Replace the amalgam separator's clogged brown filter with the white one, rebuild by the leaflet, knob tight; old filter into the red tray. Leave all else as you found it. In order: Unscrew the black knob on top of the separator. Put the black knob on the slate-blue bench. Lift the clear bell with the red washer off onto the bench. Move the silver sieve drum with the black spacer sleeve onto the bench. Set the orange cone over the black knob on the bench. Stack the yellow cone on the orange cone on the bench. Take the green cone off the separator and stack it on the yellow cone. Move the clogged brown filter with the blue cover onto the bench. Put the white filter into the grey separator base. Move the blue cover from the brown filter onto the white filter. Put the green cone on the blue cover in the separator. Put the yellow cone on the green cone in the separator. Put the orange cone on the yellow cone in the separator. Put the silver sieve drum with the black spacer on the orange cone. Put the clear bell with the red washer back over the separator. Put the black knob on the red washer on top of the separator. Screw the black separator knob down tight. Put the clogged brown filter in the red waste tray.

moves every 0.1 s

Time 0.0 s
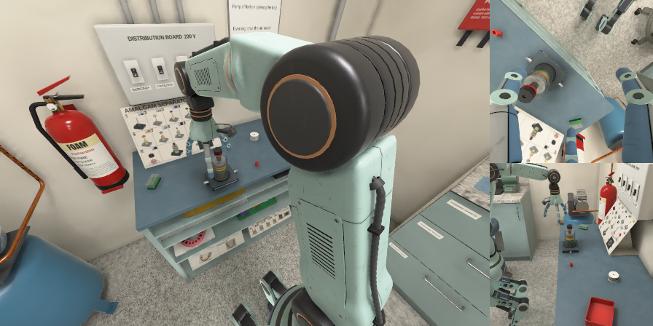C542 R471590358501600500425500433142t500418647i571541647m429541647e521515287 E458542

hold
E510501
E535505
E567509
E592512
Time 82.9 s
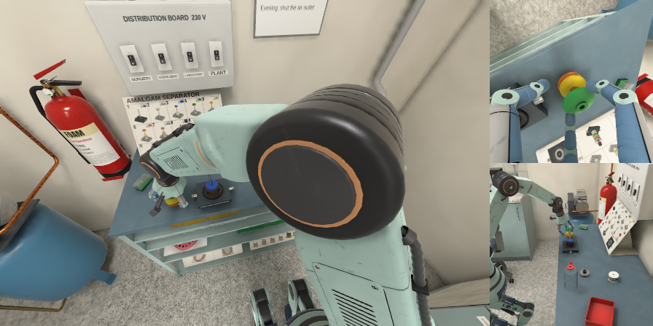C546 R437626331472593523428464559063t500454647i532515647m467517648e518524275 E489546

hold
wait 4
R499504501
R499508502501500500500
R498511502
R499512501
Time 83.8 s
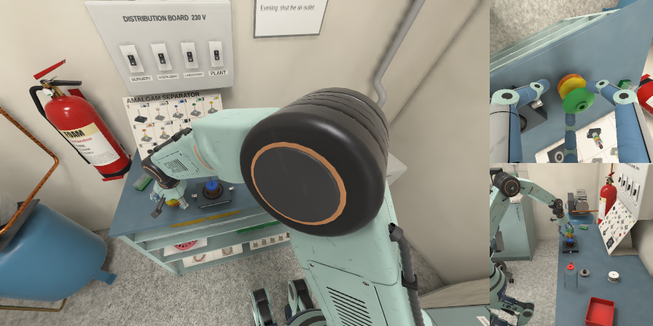C546 R436629332472593524428464559063t500454647i532515647m467517648e517525276 E489546

R500510500
R500506500
R500503500
hold
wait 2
Ri498501500m502500500
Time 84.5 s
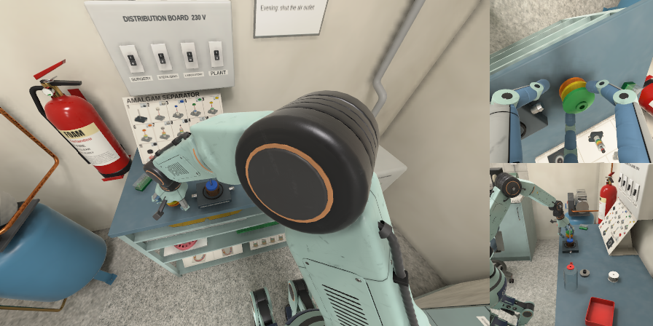C546 R436632332472593524428463559063t500454647i532515647m467517648e516526277 E489546

R499500500500499500500i499500500m501500500
Rt500498500i502501500m498501500
R500497500500500500500t500495500i503502500m497502500
R501483500i509506499m492506499
R501466500t500499500i507507499m493506499
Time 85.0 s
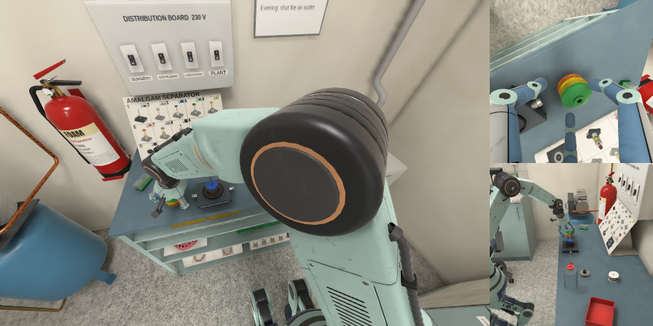C546 R436627332472593524428463559076t500450647i539519647m461520648e517525276 E489546

R506457501t500504500i504505499m497504499
R512456502500501500500i500502499
R522460505500504500500
R532465507499507500500
R538469508499508500500
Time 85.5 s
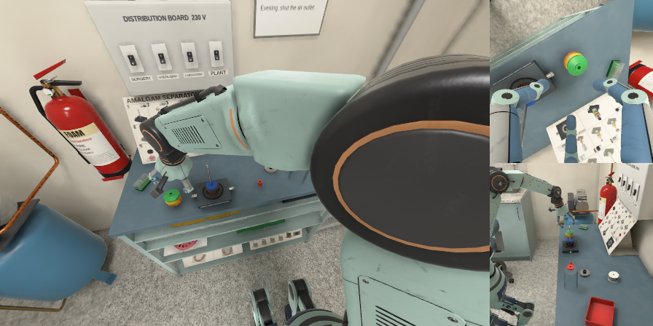C546 R448605334473593525432463564077t500454647i540522646m460523647e528517269 E489546

R541470508500508499500
R541471508500507499500
R540473509499507499500
R535479508499507499500
R527487506500506499500
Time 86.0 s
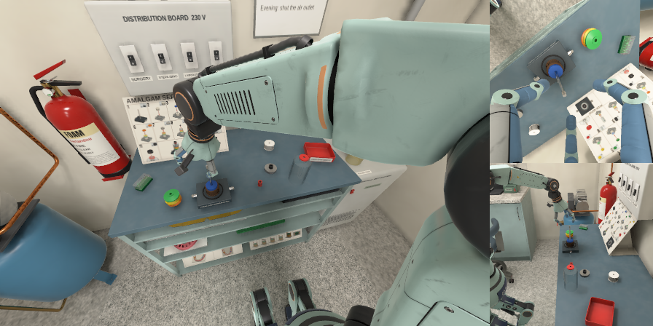C546 R469591339477593528441464573077t500454647i540522646m460523647e542512261 E489546

R517501504
R509513502
R504514501
R501510500
R500505500500501500500
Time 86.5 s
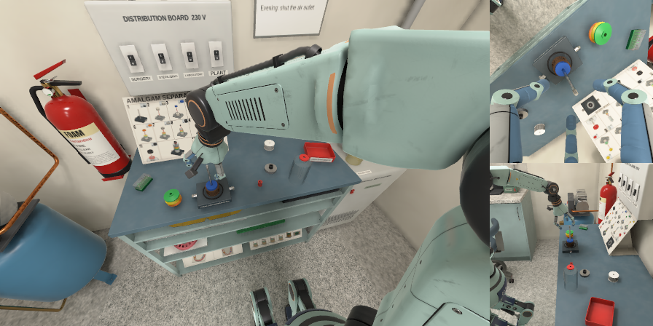C546 R473596340478593528442464573077t500454647i540522646m460523647e543511260 E489546

hold
hold
Rt500510500i499500500m501499500
Rt500518500
Rt500518500
Rt500512500
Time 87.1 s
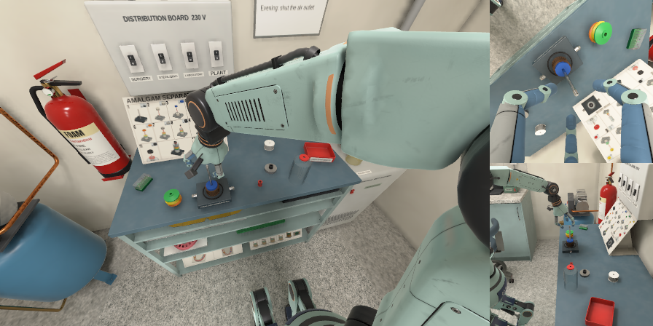C546 R473596340478593529443464574065t500469647i540523646m460522647e543511260 E489546

Rt500506500
hold
hold
hold
hold
R500512500
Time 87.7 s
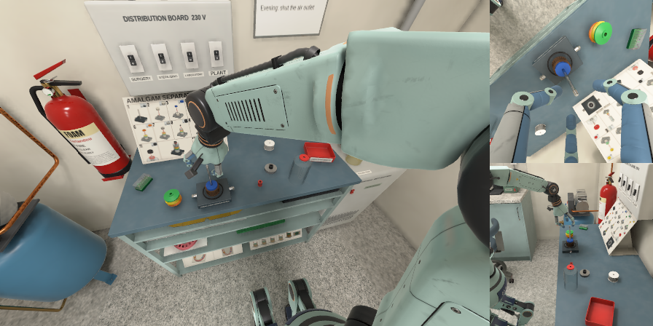C546 R473596340478593529443464574061t500475647i539523646m460522647e543511260 E489546

R500526500
R500538501
R500546501
R500548500
R500546500
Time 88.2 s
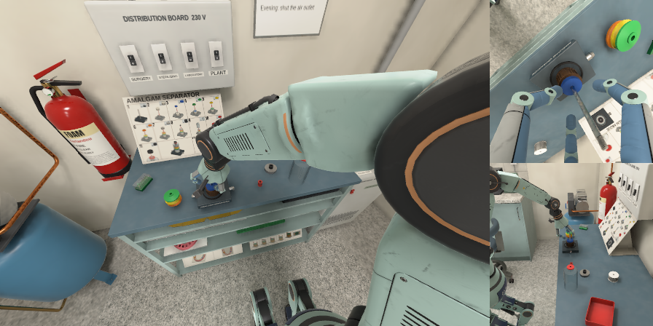C546 R473619340478593528443464574061t500475647i539523646m460522647e538514266 E489546

R500536500
R500526500
R501516499
R501510499
R500505500
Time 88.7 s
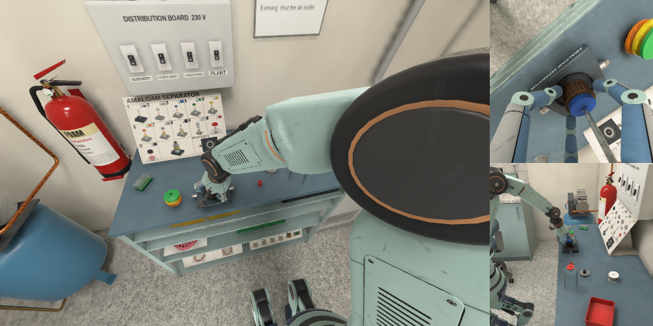C546 R473630340478593528443464574061t500475647i539523646m460522647e534517272 E489546

hold
hold
hold
Ri490494501m510495500
hold
Ri492496500
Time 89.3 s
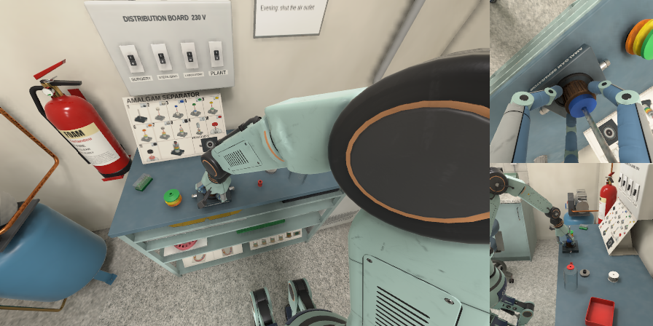C546 R473630340478593528443464574051t500475647i533518647m467519647e533517272 E489546

Ri495498499m505497499
Ri492497498m508496498
Ri489496497m512495497
Ri487495497m515495497
Ri485495496m517494496
Ri483495495m518495495
Ri481495495m519495495
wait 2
R500499500
R499496501
R499486501
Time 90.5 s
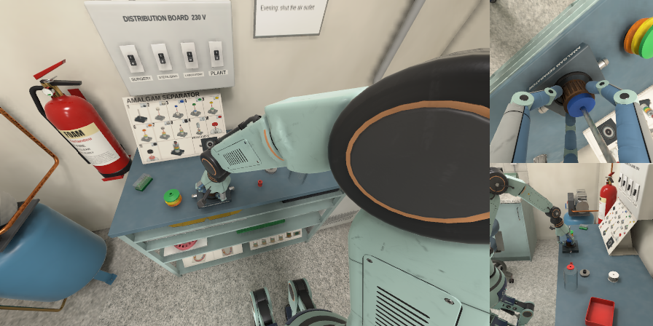C546 R472629340478593528443464574048t500475647i532515647m468516647e534517272 E489546

R500474500
R500462499
R500452499
R500449499
R501449500499500500500
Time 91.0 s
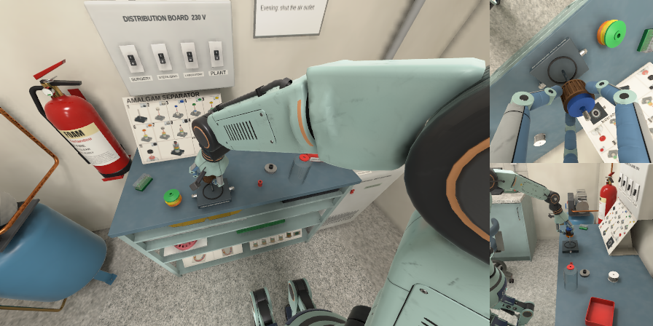C546 R472605340478593529443464574048t500475647i531515647m468516647e540513264 E489546

R501450500
R501455500
R503466505
R506479511500502500500
R510497518500504500500
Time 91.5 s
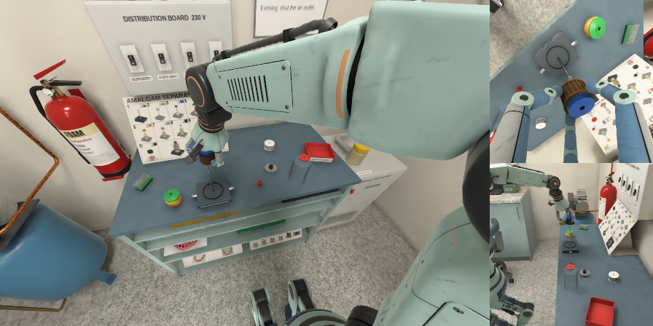C546 R474587343479593528445464575047t500475647i532515647m468516647e544511260 E489546

R514511524500505500500
R517520530500506500500
R520525535501507500500
R522527537501508500500
R523527538501508500500
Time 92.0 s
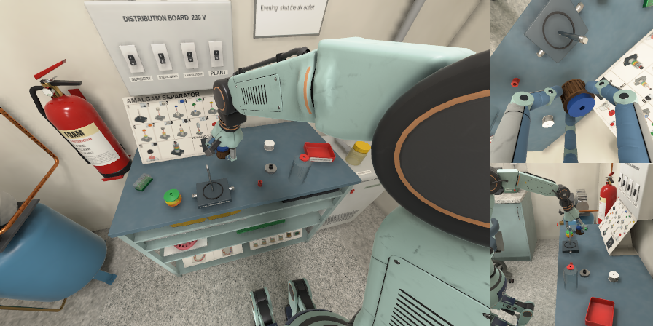C546 R485599361482593531454464582047t500475647i531515647m468516647e540514269 E489546

R522527538501508500500
R522527538500508500500
R520529534500508500500
R517531529501508499500
R513534522
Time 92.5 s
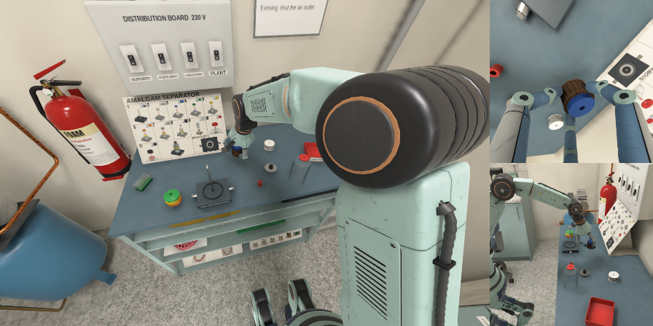C546 R496616379487594533466465587047t500475647i531515647m468516647e537522283 E489546

R508535514501502500500
R505534507
R502532503
R500527501
R500523500
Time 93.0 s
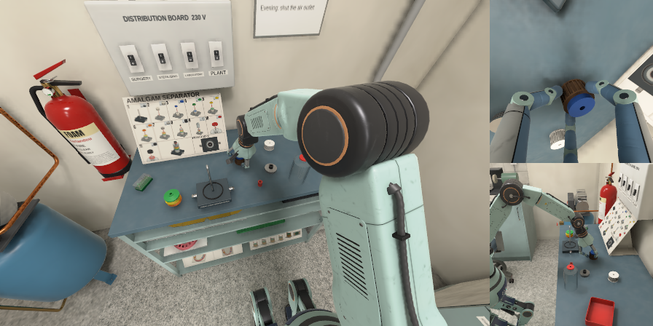C546 R498633382487594533467465588047t500475647i531515647m468516647e534529291 E489546

R500517500
R500510500
hold
R500501499
hold
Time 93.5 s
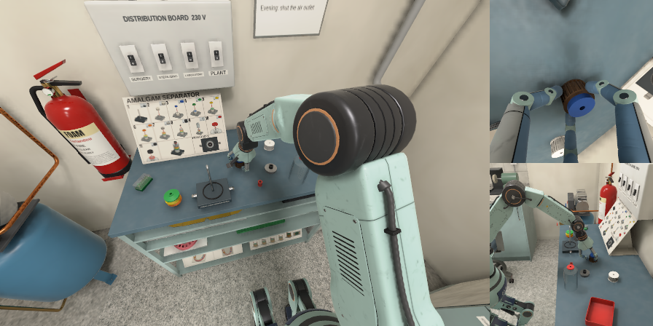C546 R498637382487593533467464587047t500475647i531515647m468516647e534530293 E489546

hold
Ri509505500m491505500
Ri513507500m487508500
Ri513508500m487508500
Rm492505499
Ri500502500m501501499
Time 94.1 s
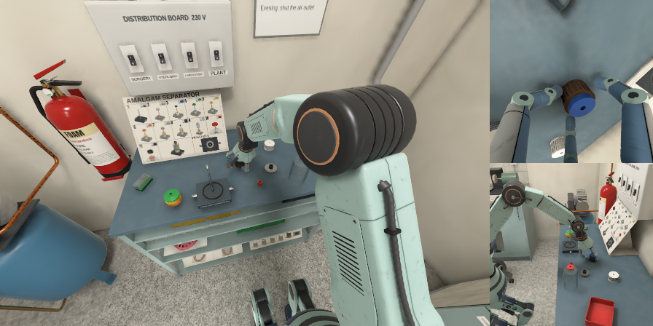C546 R498637382487593533467464587067t500475647i544522647m456524647e534530293 E489546

Ri496500500m504499500
Ri495499500m504499500
Rm503499500
Ri498500500
hold
hold
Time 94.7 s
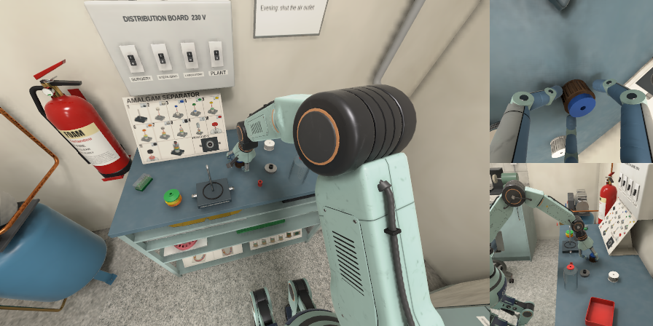C546 R498637382487593533467464587061t500475647i539523647m460523647e534530293 E489546

R500494500
R501486501
R505479504
R510475509500501500500
R519481516500504500500
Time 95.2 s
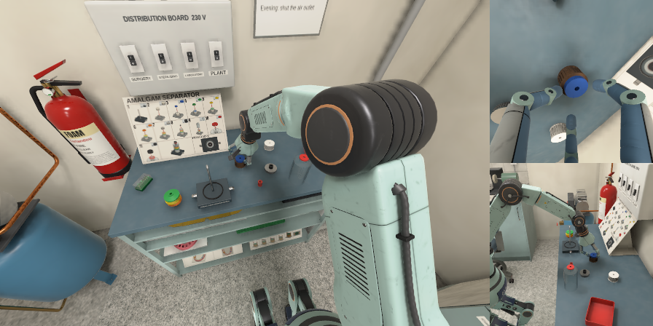C546 R501627385488593534468464588061t500475647i539523647m461523647e536528291 E489546

R527489522500506500500
R534493528500507500500
R539493533500508500500
R541493535500509500500
R540493534500509499500
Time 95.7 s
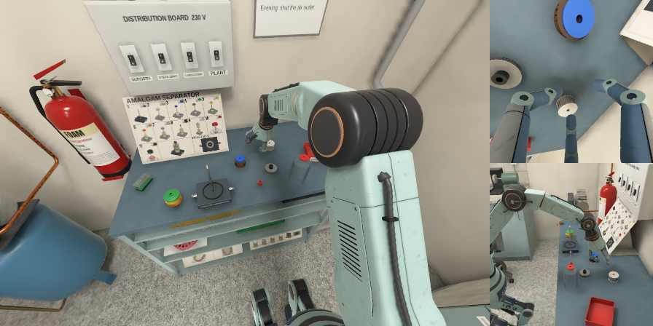C546 R522623402493594534482465592061t500475647i539523647m461523647e541533298 E489546

R536495530501508499500
R530498525501507500500
R522506519501505500500
R513514511
R506514505
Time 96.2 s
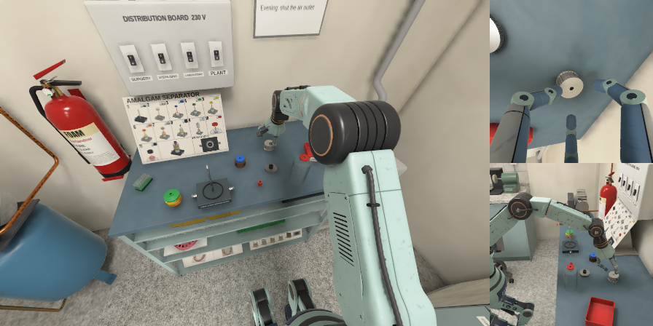C546 R534626412496593535490464593061t500475647i539523647m461523647e545541306 E489546

R502510502
R500506500
hold
hold
R500499500
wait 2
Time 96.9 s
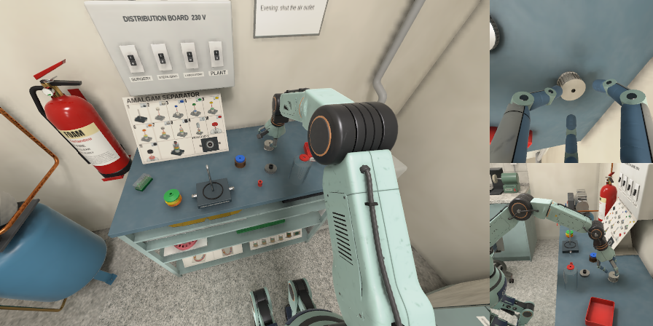C546 R535628412496593536490464593061t500475647i539523647m461523647e545542307 E489546

hold
R501509500
R502517499500501500500
R501518500
R500514500
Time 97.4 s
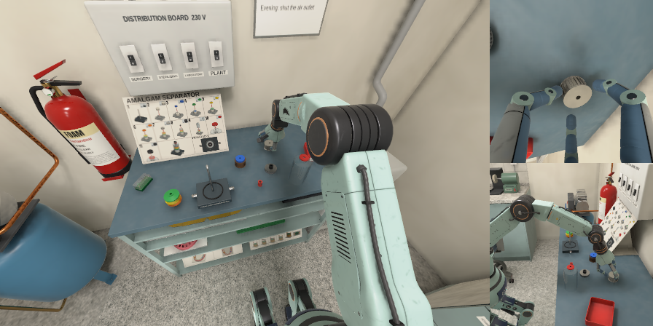C546 R535634412496593536491464593061t500475647i539523647m461523647e545543308 E489546

R500511500
R500508500
hold
hold
hold
Ri490494500m510494500
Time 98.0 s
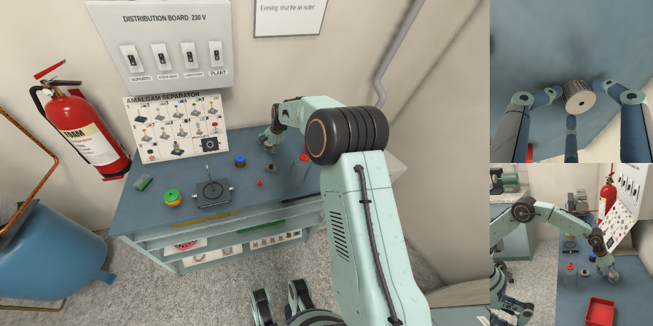C546 R535637412496593536491464593061t500475647i539523647m461523647e545544309 E489546

R500500500
hold
Ri494497499m506497499
Ri491497498m510497498
Ri488496497m513496498
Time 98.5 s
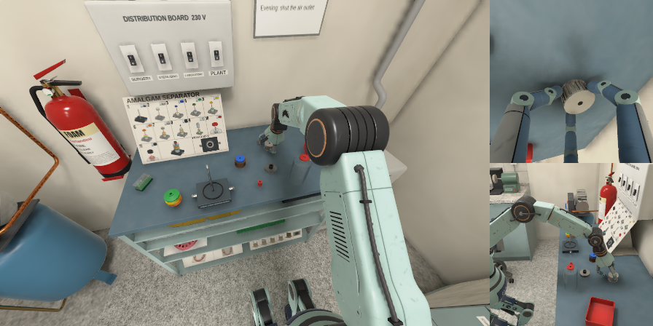C546 R535637412496593536491464593050t500475647i533518647m467517647e545544309 E489546

Ri485496496m516496497
Ri483496495m518496496
Ri480496495m519497495
hold
hold
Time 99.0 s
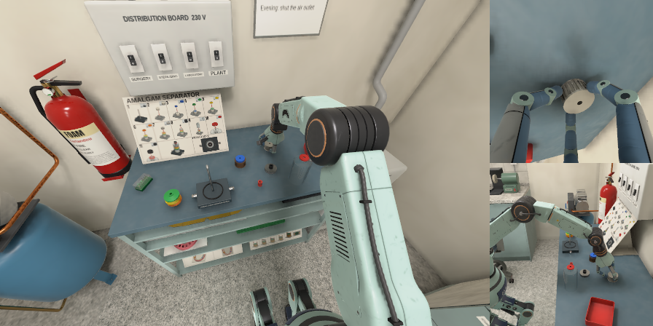C546 R535637412496593536491464593048t500475647i532516647m468517647e545544309 E489546

R500497500
R499491499
R497481496
R492473491499499500500
R485474483499497500500
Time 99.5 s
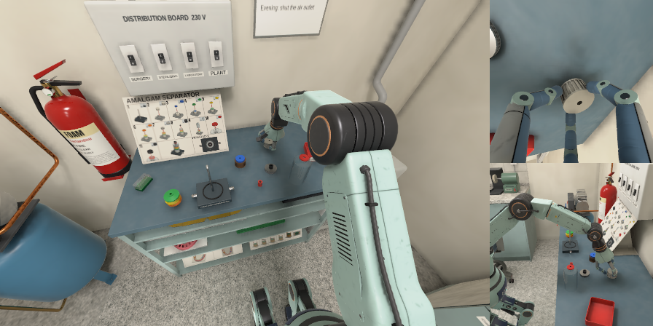C546 R533629410496593535490464593048t500475647i532516647m468517647e544540306 E489546

R480479475500494500500
R474480469500492500500
R470479465500492500500
R469478464499492500500
R470478464499492500500
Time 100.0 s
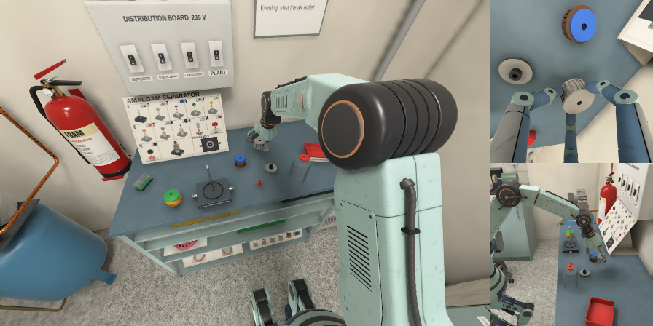C546 R519617393491593535478464591048t500475647i532516647m468517647e542527292 E489546

R470478464499492500500
R469478463499492500500
R469479464499492500500
R469479464499491500500
R469479464499492500500
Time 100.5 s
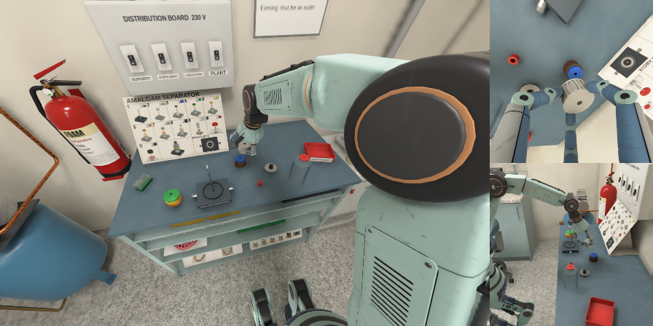C546 R501605373487593533463464586048t500475647i532516647m468517647e541518276 E489546

R469478464500492501500
R469478464500492501500
R469478464499492500500
R470478465499492500500
R470479465499492500500
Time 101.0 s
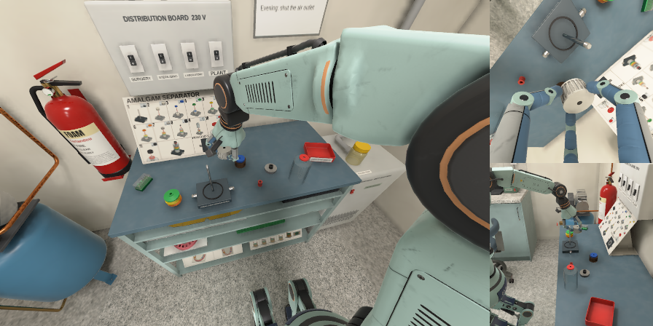C546 R484593354482593531451464580048t500475647i532516647m468517647e543512263 E489546

R473482469499492500500
R477485474499493501500
R483496481499495501500
R489506488
R495509495500499500500
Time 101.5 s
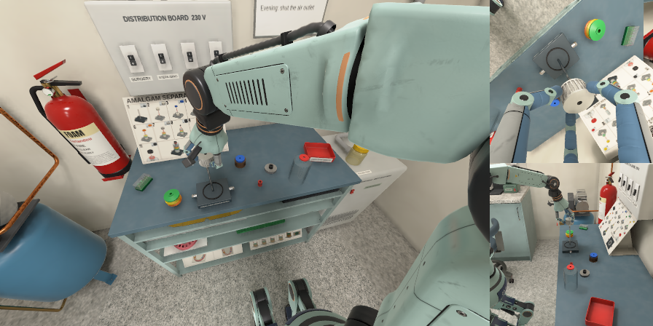C546 R473589341479593528443464574048t500475647i532516647m468517647e544511260 E489546

R498508498
R500505499
hold
hold
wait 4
R500501501
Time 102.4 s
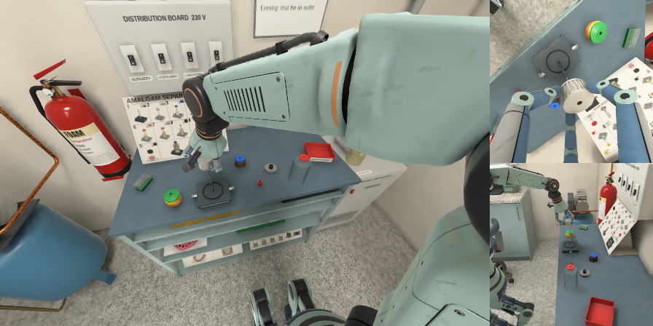C546 R472591340478593528443464574048t500475647i532516647m468517647e544511260 E489546

R500502502
R499503501
R499504500
R500505500
R500505500
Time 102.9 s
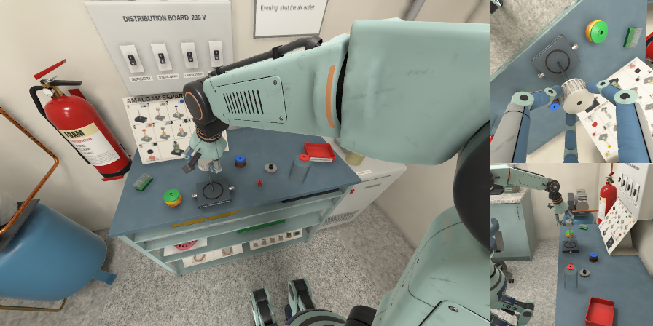C546 R472593341478593528443464574048t500475647i532516647m468517647e543511260 E489546

R500505500
R500505500
R500505500
R500505500
R500504500
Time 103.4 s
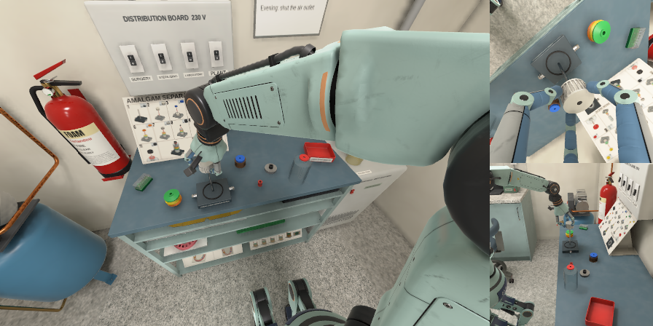C546 R472595341478593528443464574048t500475647i532516647m468517647e542512261 E489546

R500502500
R500501500
R500501500
R500502500
hold
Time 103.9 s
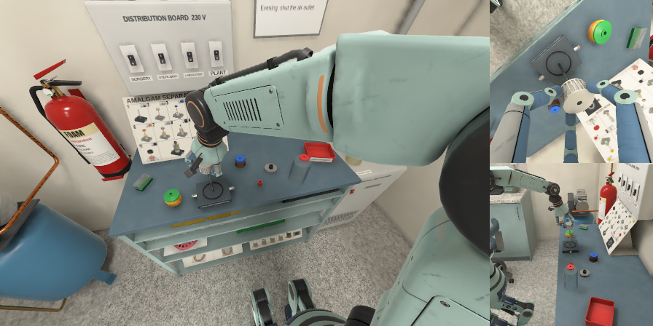C546 R472597341478593528443464574048t500475647i532516647m468517647e542512261 E489546

R500501500
hold
hold
hold
R500511500
R500525500
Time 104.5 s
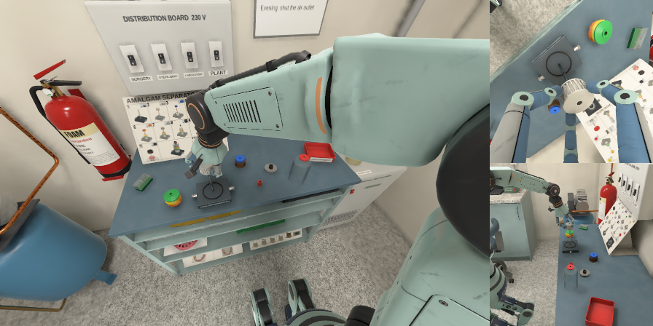C546 R472599341478593528443464574048t500475647i532516647m468517647e542512262 E489546

R500537500501500500500
R500544500
R500547501
R500544501
R500535500
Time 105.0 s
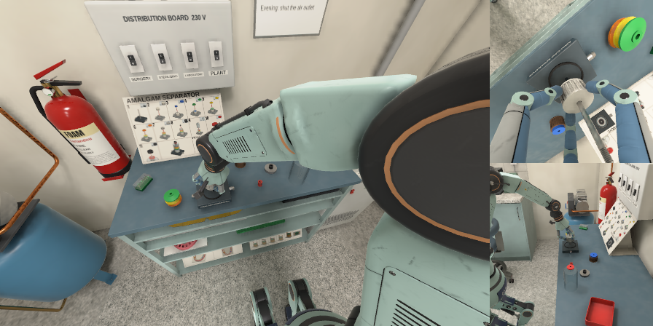C546 R472622341478593529443464574048t500475647i532515647m468516647e536515269 E489546

R500524500
R500515500
R500509500
R500505500
hold
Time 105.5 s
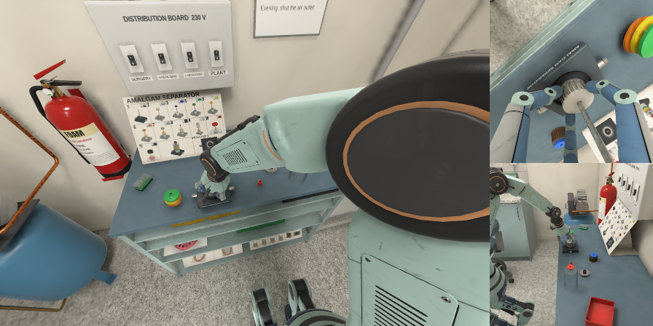C546 R472630341478593529443464574048t500475647i532515647m468516647e533517272 E489546

hold
Ri509505500m491505500
Ri513507500m487507500
Ri513508500m487508500
Rm492505499
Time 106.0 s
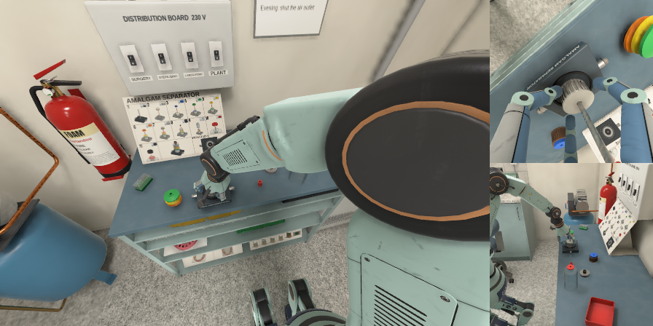C546 R472630341478593529443464574066t500475647i544522647m457523647e533517272 E489546

Ri499502500m501501500
Ri495500500m504499500
Rm505499500
hold
hold
hold
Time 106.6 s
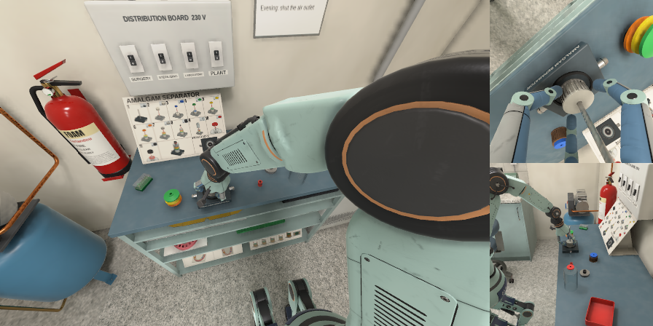C546 R472630341478593529443464574061t500475647i540523647m461523647e533517272 E489546

R500493500t500485500i495498500m504497500
R500486500t500480500i499500500m500499500
R500479500
R501474501
R504467506m499501500
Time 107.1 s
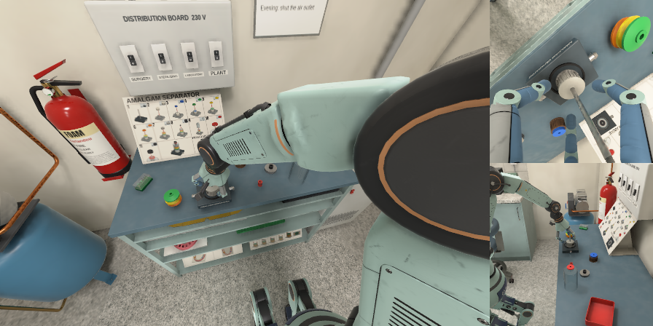C546 R472620341478593529443464574073t500456647i539522647m461522647e536515269 E489546

R508465512499501500500t500499500
R513475523499505500500
R519491534500508500500
R524503542500509500500
R527510545500510500500
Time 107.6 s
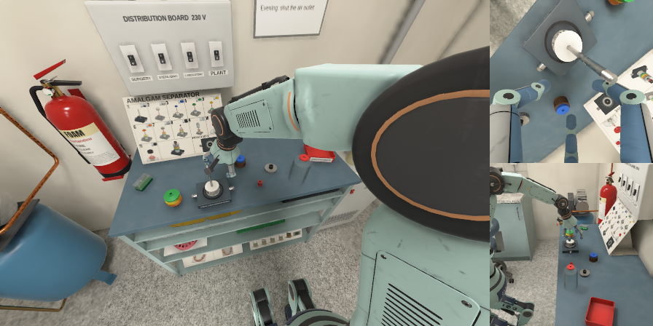C546 R483612358481593530452464580074t500455647i539522647m461522647e538516271 E489546

R528512547500510500500
R527512546501510500500
R525511542501510499500
R521512536501509499500
R515517526501505500500
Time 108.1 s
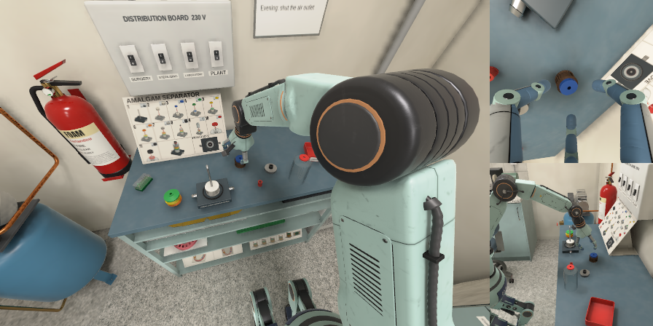C546 R496619380487594533466465587074t500455647i539522647m461522647e536524285 E489546

R509520515
R504516507
R501511502
R500506500
hold
